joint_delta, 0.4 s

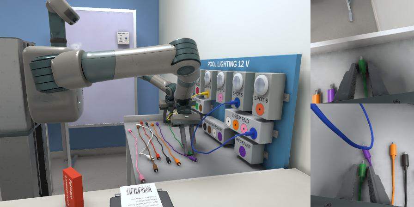R joints 100 14 -123 95 -88 88 -10, 588 -169 17, -2 -50 -86, -100 3 0, 26. L joints 93 38 -113 97 -107 95 -32, 628 365 16, 1 50 -86, 100 -3 0, 26. Torso joints 645. Base. Camera 259 -982 388, 21 96 -18, 98 -21 0

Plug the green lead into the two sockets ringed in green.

R497499499495501500502474 L498501500498500495498474
